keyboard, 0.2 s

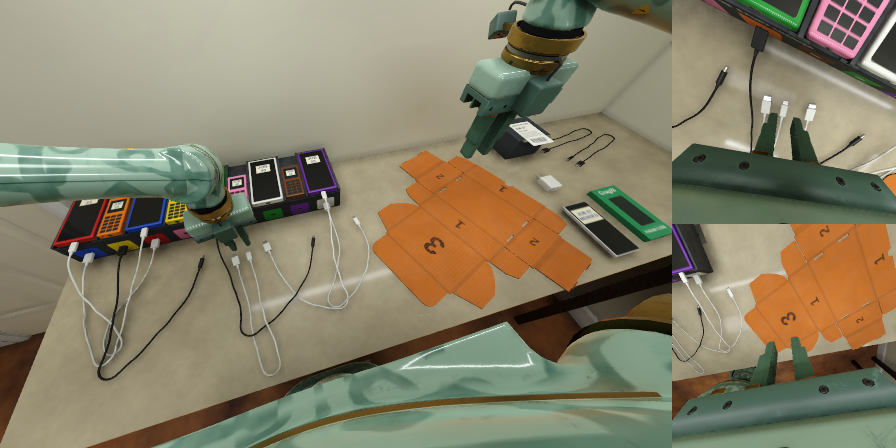R 230 232 308, 1 100 0, 96 -1 28, 21. L -217 439 248, 0 100 0, 90 0 44, 20. Base. Camera 1265, 0 83 56, 100 0 0

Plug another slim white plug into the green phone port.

L> d1 f1
